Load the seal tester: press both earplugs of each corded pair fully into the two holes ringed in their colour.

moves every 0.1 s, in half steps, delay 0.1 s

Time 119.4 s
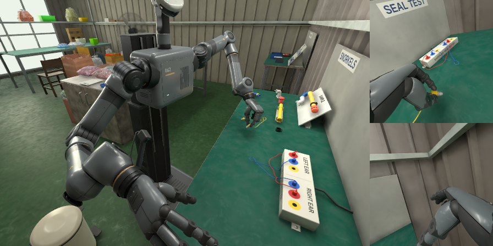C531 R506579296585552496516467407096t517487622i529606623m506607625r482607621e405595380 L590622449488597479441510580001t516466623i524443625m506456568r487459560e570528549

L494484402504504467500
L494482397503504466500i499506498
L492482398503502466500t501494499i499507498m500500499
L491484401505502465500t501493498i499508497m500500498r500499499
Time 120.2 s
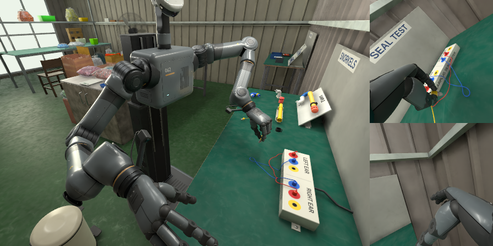C531 R506579295585552496516467407096t517487622i529606623m506607625r482607621e405595381 L589616405536592486456530585000t516466623i524444625m506456565r487458558e591534502

L504492412508502465500
L517494425507502468500e489510409
L532500440507502468500e486504425
L549506453508504465500
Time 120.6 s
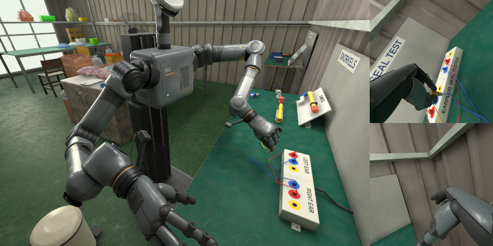C531 R506579295585552496516468407096t517487622i529606623m506607625r482607621e405595380 L592614387558581490466535587000t516466623i524444625m506455564r486457557e589536481

L553510464509504467500
L550512471506504471500
L540508477506504478500e491510473
L527506487504502486500t503492498i499507498m500500499e492502479
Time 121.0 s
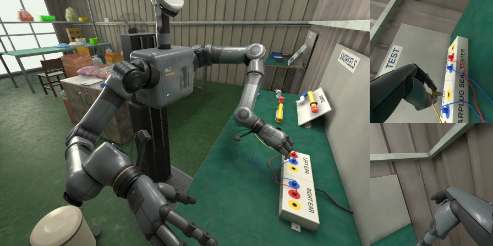C531 R506579295585552496516468407096t517487622i529606623m506607625r482607621e405595381 L604616379575566493477536590000t516466623i524444625m506455564r486457557e586539473

L512500493500502493500t503495499i500504499m500501500e498502492
Re500504500 L504502500m500501502r500501501
Lt502496499m500501503r500501502
hold
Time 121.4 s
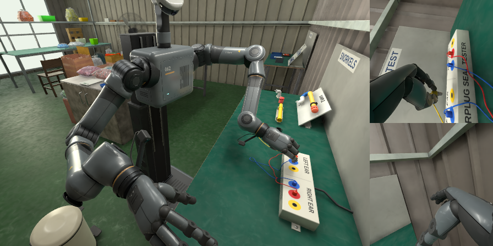C531 R506580296585552496516468407096t517487622i529606623m506607625r482607621e405596381 L606616377578562493480536591001t517467623i524443625m506456565r486457557e586540473

Lm500500502r500501502
hold
hold
hold
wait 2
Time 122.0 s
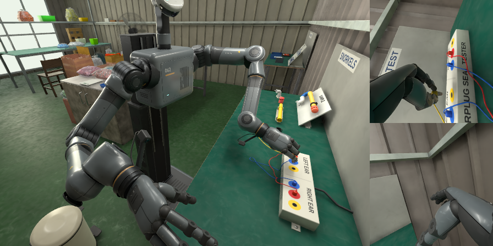C531 R506579295585552496516467407096t517487622i529606623m506607625r482607621e405595381 L606616377578562492480536591001t517467623i524443625m506456567r487459560e586540473

L505508497504500500500
L510516494510500501500
L511522491513500502500
L511524491513500502500e492502482
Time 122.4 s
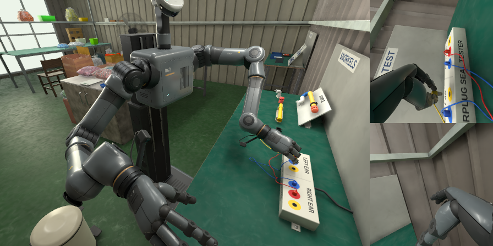C531 R506579295585552496516468407096t517487622i529606623m506607625r482607621e405595381 L608619376578563496479531593001t517467623i524443625m506456567r487459560e586541471

Re500500500 L507522496
L502514499503500501500
L500514500
L501516502
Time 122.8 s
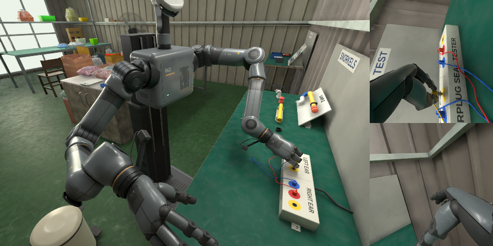C531 R506579295585552496516468407096t517487622i529606623m506607625r482607621e405595381 L609623376577564499479527594001t517467623i524443625m506456567r487459560e584542468

L500508500
hold
hold
hold
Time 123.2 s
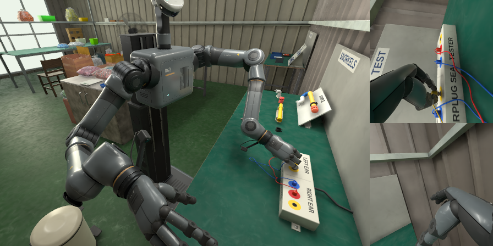C531 R506579295585552496516468407096t517487622i529606623m506607625r482607621e405595381 L609624376577564499479527594001t517467623i524443625m506456567r487459560e584543468

hold
hold
hold
L501506502
L501510502
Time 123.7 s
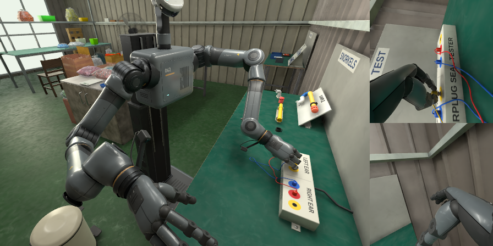C531 R506579295585552496516467407096t517487622i529606623m506607625r482607621e405595381 L609625376577564499479527594001t517467623i524443625m506456567r487459560e584543468

L501512502
L501510502t501496499
L501504502t500499500i500501500
L500496500t500501500i500499500
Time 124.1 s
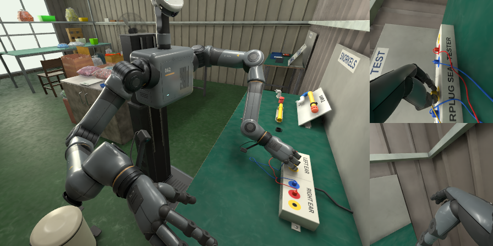C531 R506579295585552496516467407096t517487622i529606623m506607625r482607621e405595381 L609626376577564499479527594001t516467623i524443625m506456567r487459560e584544468

L502492499505500509500t500502500i500499500
L504488500509500520500t500502500i500498500
L505476504511500524500t500503500i500498500
L503468510511500524500t501506500i501493500m500500501r500500501
